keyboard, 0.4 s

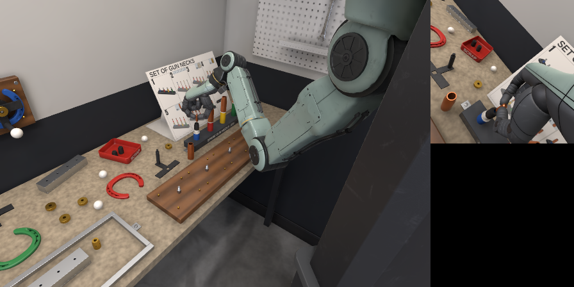R -49 522 911, 0 100 1, -97 0 26, 0, tips 22 43 128, 25 67 131, 8 54 76, -13 51 68. Base. Camera 644, 3 57 82, 100 -5 0

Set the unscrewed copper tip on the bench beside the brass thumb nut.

> a16 r10 s28 e1
